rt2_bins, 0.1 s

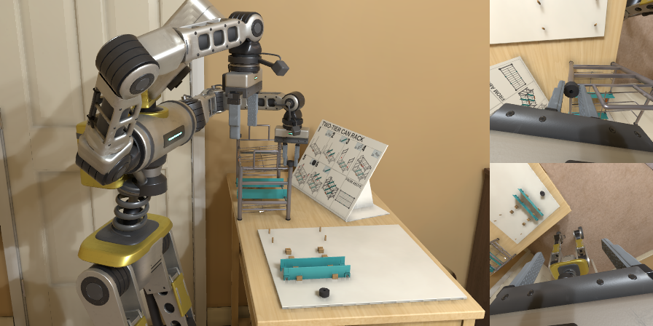R 326 -102 476, 0 0 -100, 0 -100 0, 110. L 302 493 212, -1 1 -100, -99 -14 0, 26. Base. Camera 656 -1126 742, -29 91 -31, 95 31 1

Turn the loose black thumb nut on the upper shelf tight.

0 128 128 128 128 128 128 0 128 128 129 128 128 88 254 128 128 128
